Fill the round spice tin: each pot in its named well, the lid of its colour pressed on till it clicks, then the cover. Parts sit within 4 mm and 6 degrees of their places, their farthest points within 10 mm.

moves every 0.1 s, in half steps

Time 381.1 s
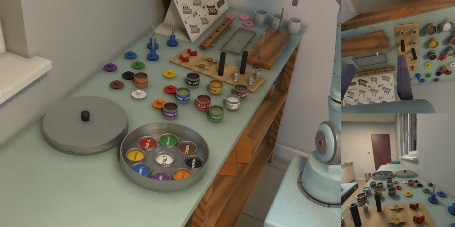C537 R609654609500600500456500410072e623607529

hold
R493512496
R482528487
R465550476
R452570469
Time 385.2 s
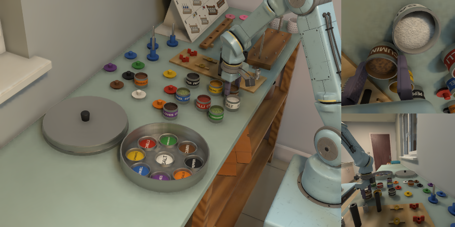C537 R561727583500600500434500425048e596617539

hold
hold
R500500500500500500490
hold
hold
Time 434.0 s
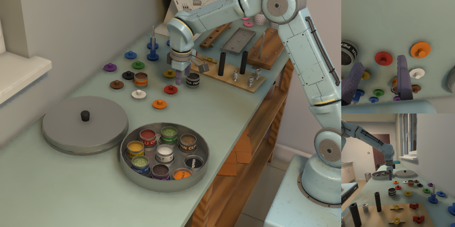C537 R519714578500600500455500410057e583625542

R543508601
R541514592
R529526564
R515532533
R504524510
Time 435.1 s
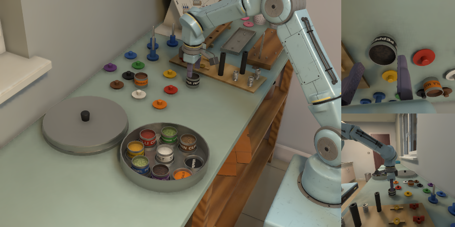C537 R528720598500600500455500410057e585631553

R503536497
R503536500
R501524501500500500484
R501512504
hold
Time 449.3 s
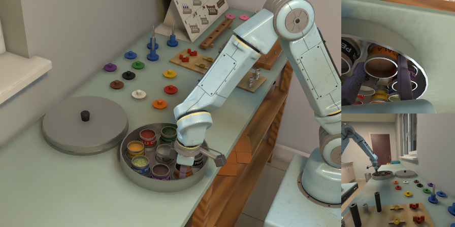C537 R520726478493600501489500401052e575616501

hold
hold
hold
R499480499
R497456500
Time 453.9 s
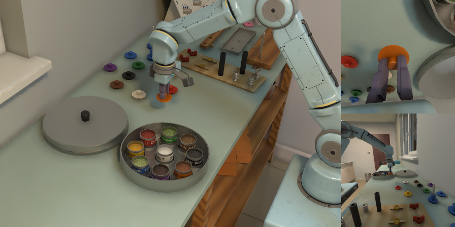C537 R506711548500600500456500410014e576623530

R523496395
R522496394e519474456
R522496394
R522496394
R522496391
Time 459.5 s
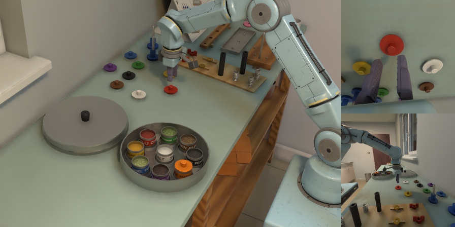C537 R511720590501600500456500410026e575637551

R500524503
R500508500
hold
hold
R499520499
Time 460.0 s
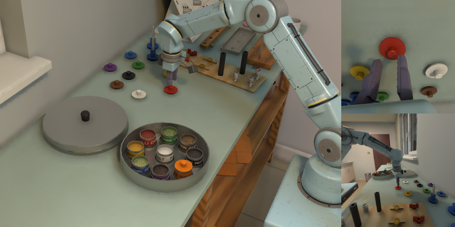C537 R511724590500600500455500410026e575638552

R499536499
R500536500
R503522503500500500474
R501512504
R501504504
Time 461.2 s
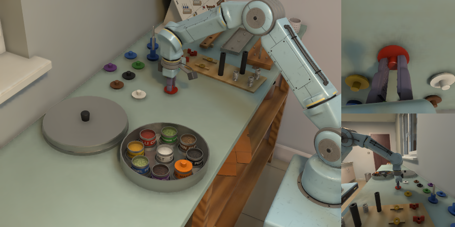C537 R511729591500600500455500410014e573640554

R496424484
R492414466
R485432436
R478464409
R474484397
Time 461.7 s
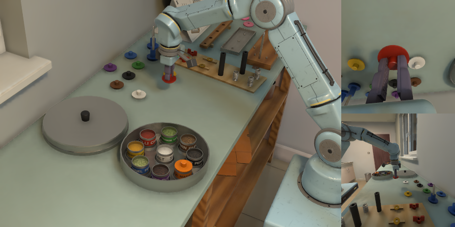C537 R508712577500600500455500410014e576630543

R475492392
R476496391e493478456
R475496392e492482458
R475496392e489486455
R474496391
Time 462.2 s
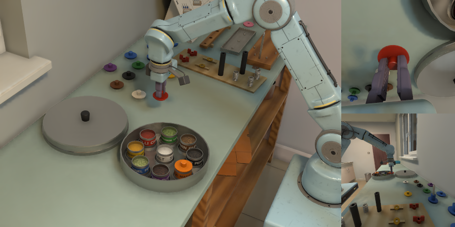C537 R501710548500600500456500410014e573625530

R475496392
R475496395
R475504398
R476512405
R486526438
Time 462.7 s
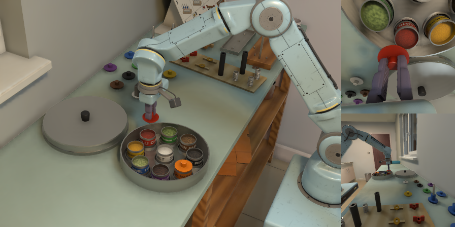C537 R495711520500600500455500410014e568624518

R493532470
R499524493
hold
hold
hold
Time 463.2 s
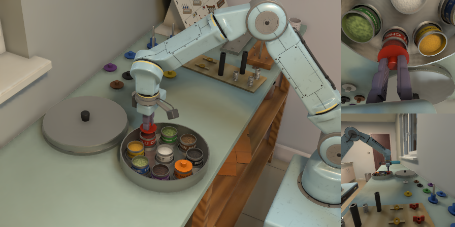C537 R494715516500600500456500410014e566625517

R499512501
R499524501
R499526501
R500520500
R500520500
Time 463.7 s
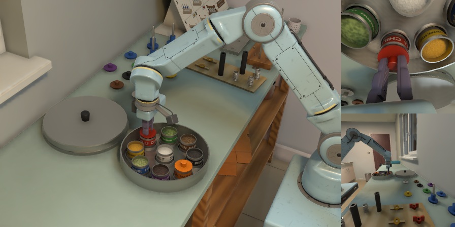C537 R494721516500600500456500410014e564627518

R500522500
R500524500
R500530500
hold
hold
R500514500
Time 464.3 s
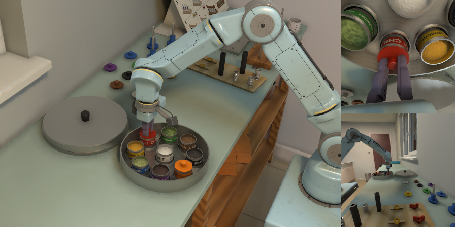C537 R494721516500600501455500410014e563627517

R500504500499500499511
R500502500
hold
hold
R500498500
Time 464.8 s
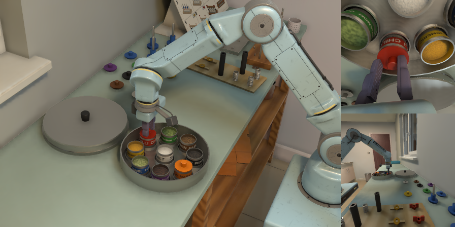C537 R494721516500600500455500410025e563627517

R500480500
R499458504
R493446532
R488448565
R485470593
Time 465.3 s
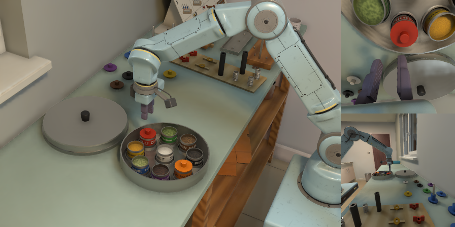C537 R492710526500600500455500411025e566625519

R484494603e493526552
R483508610
R484508609
R484508606
R483508607
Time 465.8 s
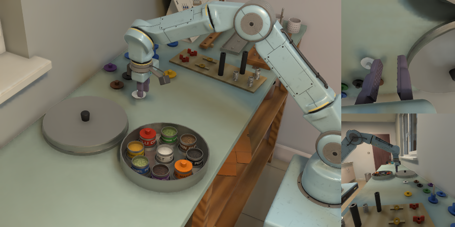C537 R487711555501600500455500410025e563634533

R483508607
R484512603
R487530595
R487548575
R491554545
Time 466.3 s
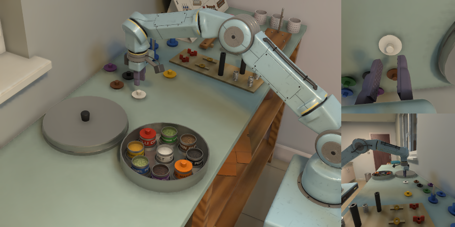C537 R483719579501600500455500411025e556651545

R497546517
R500524503501500501500
R500508500
hold
hold
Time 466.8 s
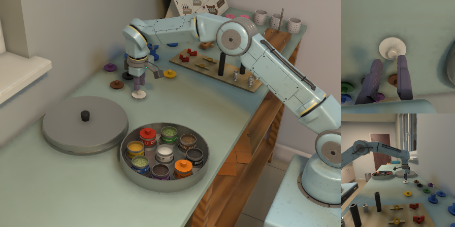C537 R483724580500600500455500411025e556654547

R499518499
R500534497
R500534500
R503522503500500500474
R501510504
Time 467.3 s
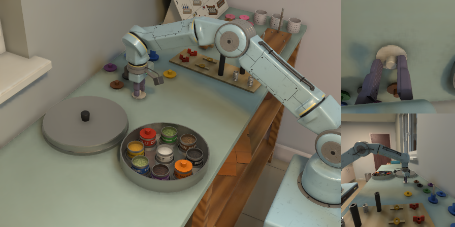C537 R484730580500600500455500410023e555656548

R501504504
hold
hold
hold
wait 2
R500478500
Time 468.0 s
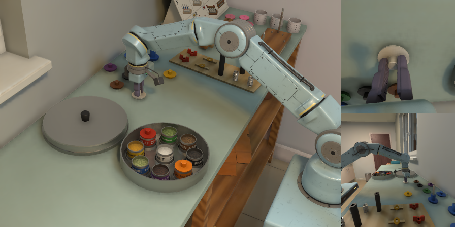C537 R484730581500600500455500410014e555656548

R500454497
R503426486
R509418469
R517432441
R523462415e534430463
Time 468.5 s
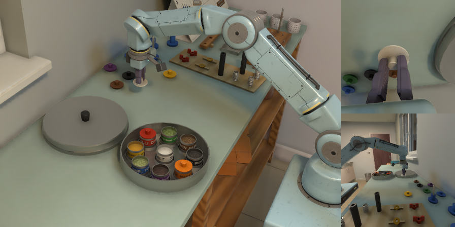C537 R486713574500600500455500410014e559645542

R527484400e536432462
R529492398e533440456
R529496398
R529496395
R529496398
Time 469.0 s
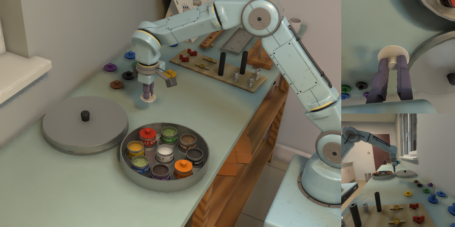C537 R494711546500600501455500410014e567629530

R529496398
R529494398
R529494398
R529496395
R529498398
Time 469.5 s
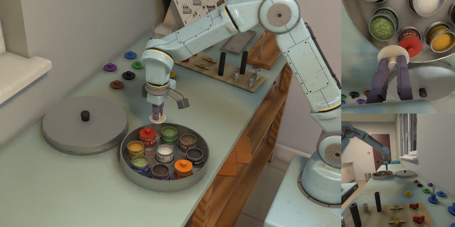C537 R502710518500600500456500410014e573620517

R527504403
R524514414
R516526442
R507532473
R503524492
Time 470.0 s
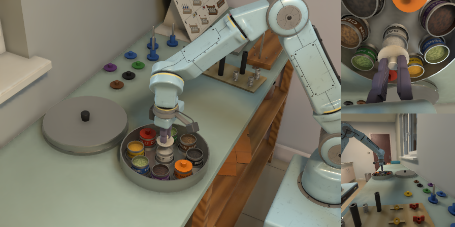C537 R507714500500600500456500410014e574618509

hold
hold
hold
R499512501
R497524503
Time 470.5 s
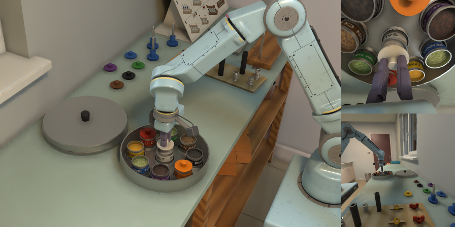C537 R507717499500600500456500410014e573618509

R499526501
R500520500
R500518500
R500520500
R500524500
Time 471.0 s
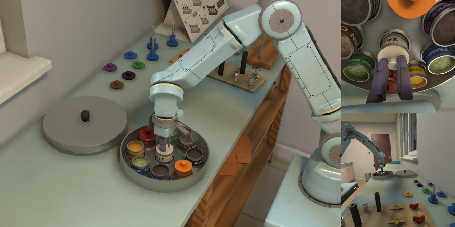C537 R507721499500600500456500410014e570620509

R500530500
hold
R501526501
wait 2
R501512501
R501502501499500499511
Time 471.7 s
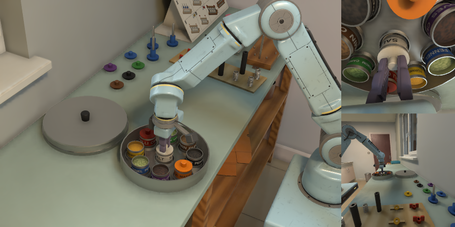C537 R507721499500600500456500410014e570620509

R501500501
hold
R500500500
R500496500
R500476500
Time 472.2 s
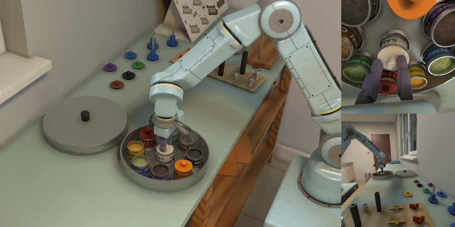C537 R507721499500600500456500410025e571620509

R499454504
R500444537
R501450572e528488531
R504470598
R504494606
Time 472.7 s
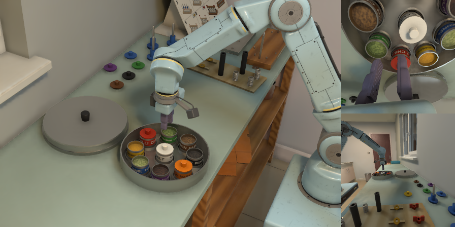C537 R507709513500600500455500410025e577616515

R502504610
R502504613
R504504615
R502506613
R502506613
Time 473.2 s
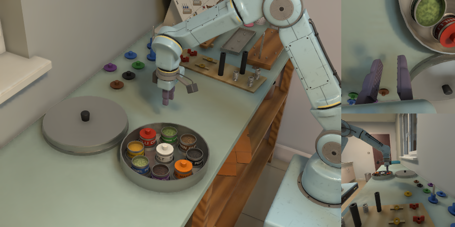C537 R508710544500600500456500410025e578620527

R504504612
R504504612
R504504612
R502504610
R504504612
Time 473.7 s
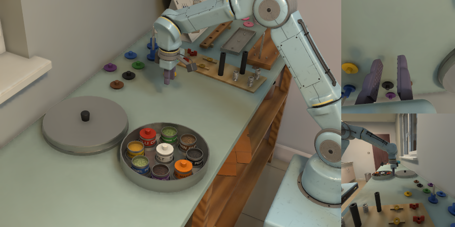C537 R508711574500600500456500410025e576629542

R504506612e494546559
R504504612e493554561
R504504612
R502508610
R502528599
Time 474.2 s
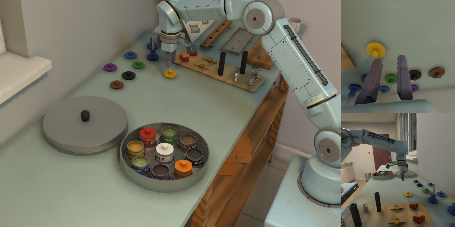C537 R509712605500600500456500410025e573644557

R502548585
R501552550
R499544518
R499526501
hold
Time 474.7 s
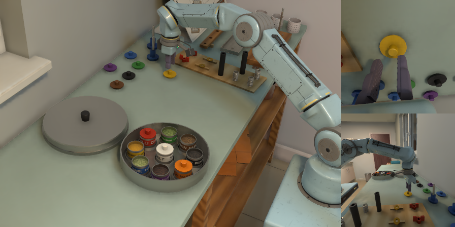C537 R509724617500600500456500410025e570657565

R500500500
hold
hold
R501504496
R501510493
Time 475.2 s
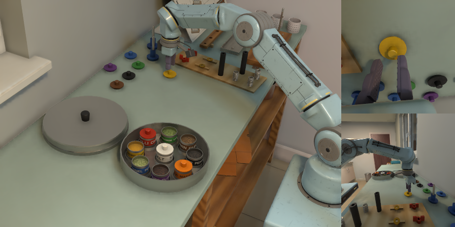C537 R510724616500600500455500411025e570657565

R501520496
R501528499
R501526501
R500520503500500500475
R501512504
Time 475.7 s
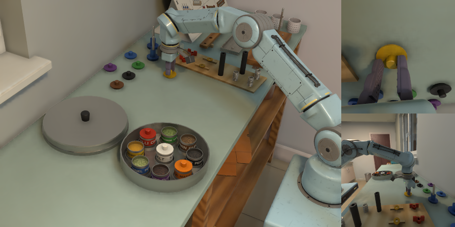C537 R510730616500600500455500410019e570658565

hold
hold
hold
R500478500
R499454499
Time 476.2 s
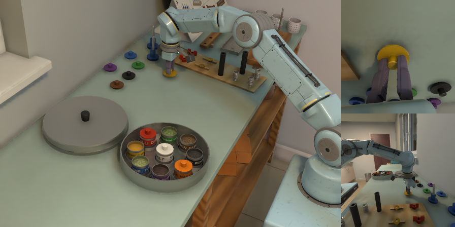C537 R510727617500600500455500410014e570658565

R497428489
R494418472
R488432442
R481460415
R478484401
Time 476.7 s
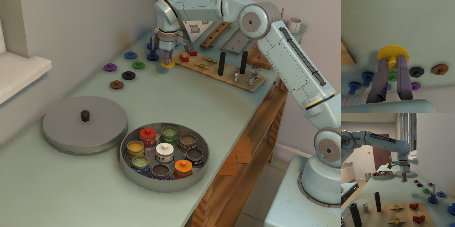C537 R507712602500600500455500410014e571645557

R478494398e504452456
R478498398
R479496400
R476496397
R478498398
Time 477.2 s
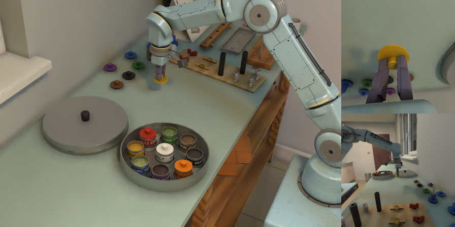C537 R501711574500600500456500410014e571634544

R478498398
R478496398
R478496398
R478496398
R478498398
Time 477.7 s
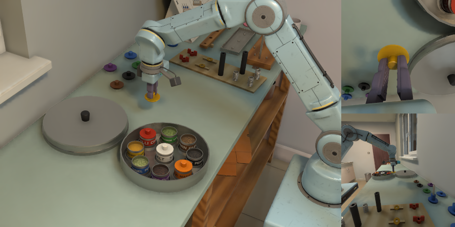C537 R495710546500600500456500410014e569628530

R478498398
R476498397e486496460
R476498397e485498462
R478496398
R476498397
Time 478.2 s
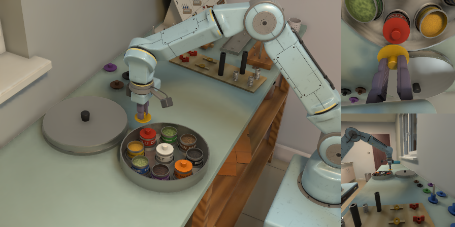C537 R489709518500600500455500410014e565626519

R478506404
R479516414
R488526442
R494532475
R500522494
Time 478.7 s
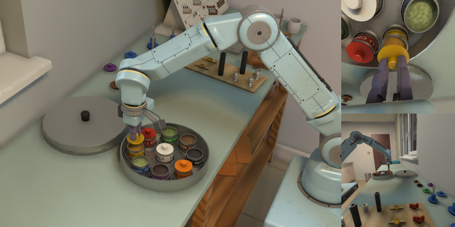C537 R486715502500600500456500410014e559629510

hold
R500500500
hold
R500502500
R500514500
R500526500
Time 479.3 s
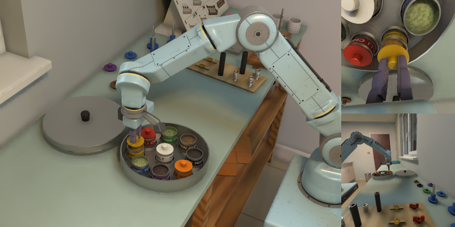C537 R486717502500600500456500410014e559630510

R500526500
R501518501
R500518500
R500522500
R500526500
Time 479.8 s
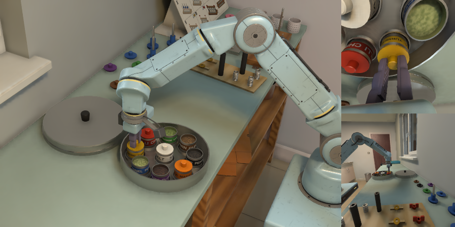C537 R486721502499600500456500410014e557631511

R500532500
hold
hold
R500516500
R500506500499500499511
R500504500
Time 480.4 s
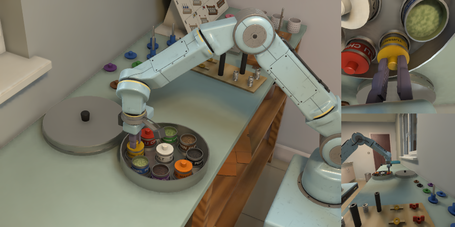C537 R486721502500600500455500410015e557631510

hold
hold
R500500500
R500482500
R499462504
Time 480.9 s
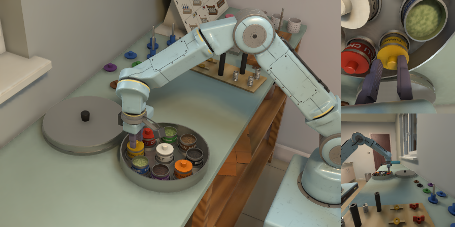C537 R486720502500600500455500411025e557631510

R493444527503500503500
R486442554504500507500
R480462579504500510500
R477490596504500510500
R476504603506500509500
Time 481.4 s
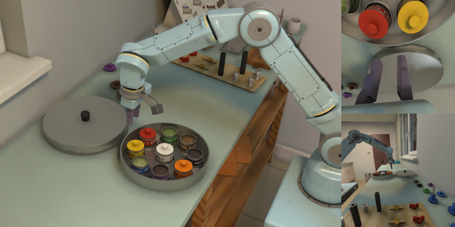C537 R482709518494600503455500411025e561629516

R476504603506500509500
R476504600504500510500e494524551
R476506603504500510500
R476506603504500510500
R474504602507500510500
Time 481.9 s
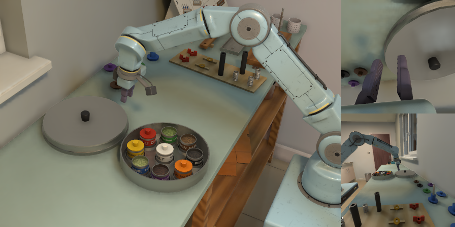C537 R475711546485599507456500410025e559636528

R476504603507500510500
R476504600504500510500
R476506603504500510500
R477506602504500510500
R476504603506500511500
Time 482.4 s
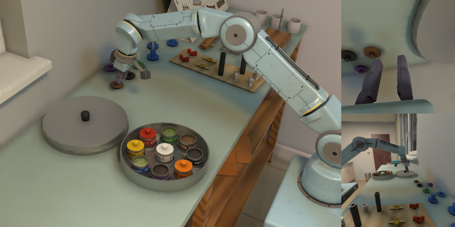C537 R468712574477597512456500410025e555648540

R474508599506500511500
R478530586506500509500
R483550568504500507500
R489552540
R496542516
